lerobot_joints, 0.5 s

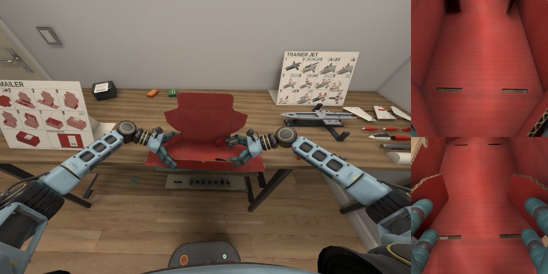R joints 29 57 -42 100 115 -56 19, 470 -134 857, 12 86 -50, 99 -14 0, 90, tips 19 -54 131, 19 53 131, -19 55 131, -19 -55 131. L joints 49 41 -59 76 121 -69 6, 502 89 844, -10 -86 -50, -99 12 0, 112, tips 18 85 120, 19 -79 123, -19 -73 126, -19 76 125. Torso joints 643. Base. Head -4 48. Camera 128 -6 1342, 67 -4 -74, -7 -100 0
{"right_j1.pos": 29.1, "right_j2.pos": 56.8, "right_j3.pos": -42.4, "right_j4.pos": 99.8, "right_j5.pos": 115.3, "right_j6.pos": -55.5, "right_j7.pos": 19.1, "right_grip.pos": 81, "right_thumb_x.pos": 18.5, "right_thumb_y.pos": -53.5, "right_thumb_z.pos": 130.8, "right_index_x.pos": 18.6, "right_index_y.pos": 53.0, "right_index_z.pos": 131.3, "right_middle_x.pos": -18.6, "right_middle_y.pos": 54.8, "right_middle_z.pos": 131.3, "right_ring_x.pos": -18.6, "right_ring_y.pos": -55.0, "right_ring_z.pos": 131.2, "left_j1.pos": 49.1, "left_j2.pos": 41.4, "left_j3.pos": -58.8, "left_j4.pos": 76.4, "left_j5.pos": 120.6, "left_j6.pos": -68.8, "left_j7.pos": 6.2, "left_grip.pos": 100, "left_thumb_x.pos": 18.4, "left_thumb_y.pos": 85.1, "left_thumb_z.pos": 119.8, "left_index_x.pos": 18.6, "left_index_y.pos": -79.4, "left_index_z.pos": 122.9, "left_middle_x.pos": -18.6, "left_middle_y.pos": -73.4, "left_middle_z.pos": 126.1, "left_ring_x.pos": -18.6, "left_ring_y.pos": 76.0, "left_ring_z.pos": 125.3, "t1.pos": 643.4, "forward.pos": 0.0, "left.pos": 0.0, "turn_left.pos": 0.0, "pan.pos": -3.8, "tilt.pos": 48.1}

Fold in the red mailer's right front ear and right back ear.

{"right_j1.pos": 31.8, "right_j2.pos": 52.7, "right_j3.pos": -45.0, "right_j4.pos": 99.9, "right_j5.pos": 110.8, "right_j6.pos": -54.0, "right_j7.pos": 23.7, "right_grip.pos": 84, "right_thumb_x.pos": 19.5, "right_thumb_y.pos": -55.5, "right_thumb_z.pos": 130.8, "right_index_x.pos": 18.6, "right_index_y.pos": 54.4, "right_index_z.pos": 131.7, "right_middle_x.pos": -18.6, "right_middle_y.pos": 55.3, "right_middle_z.pos": 131.2, "right_ring_x.pos": -18.6, "right_ring_y.pos": -54.9, "right_ring_z.pos": 131.2, "left_j1.pos": 48.8, "left_j2.pos": 40.6, "left_j3.pos": -59.2, "left_j4.pos": 75.3, "left_j5.pos": 120.4, "left_j6.pos": -68.7, "left_j7.pos": 5.7, "left_grip.pos": 100, "left_thumb_x.pos": 18.7, "left_thumb_y.pos": 81.1, "left_thumb_z.pos": 122.6, "left_index_x.pos": 18.6, "left_index_y.pos": -73.9, "left_index_z.pos": 125.8, "left_middle_x.pos": -18.6, "left_middle_y.pos": -66.8, "left_middle_z.pos": 129.0, "left_ring_x.pos": -18.6, "left_ring_y.pos": 67.0, "left_ring_z.pos": 129.7, "t1.pos": 642.7, "forward.pos": -0.1, "left.pos": 0.0, "turn_left.pos": 0.0, "pan.pos": -3.9, "tilt.pos": 48.1}
